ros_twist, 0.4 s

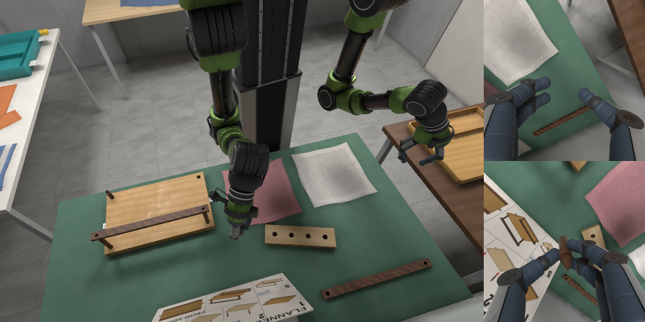R 373 -293 1066, 0 1 -100, -72 69 0, 4, tips 0 -13 144, 12 12 147, -12 4 145. L 374 294 1068, 0 0 -100, 72 70 0, 36, tips 0 27 145, 12 -26 147, -12 -26 146. Base. Camera 661 -378 1773, -57 19 -80, 37 93 -4

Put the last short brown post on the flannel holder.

right_twist: {linear: {x: 0.001, y: 0.002, z: 0.000}, angular: {x: 0.00, y: 0.00, z: 0.00}}
right_gripper: {position: 0.000}
right_thumb: {thumb_x: 0.000, thumb_y: 0.000, thumb_z: 0.000}
right_index: {index_x: 0.000, index_y: 0.000, index_z: 0.000}
right_middle: {middle_x: 0.000, middle_y: 0.000, middle_z: 0.000}
left_twist: {linear: {x: 0.001, y: 0.002, z: -0.001}, angular: {x: 0.00, y: 0.00, z: 0.00}}
left_gripper: {position: 0.036}
left_thumb: {thumb_x: 0.000, thumb_y: 0.000, thumb_z: 0.000}
left_index: {index_x: 0.000, index_y: 0.000, index_z: 0.000}
left_middle: {middle_x: 0.000, middle_y: 0.000, middle_z: 0.000}
cmd_vel: {linear: {x: 0.001, y: 0.012}, angular: {z: -0.102}}
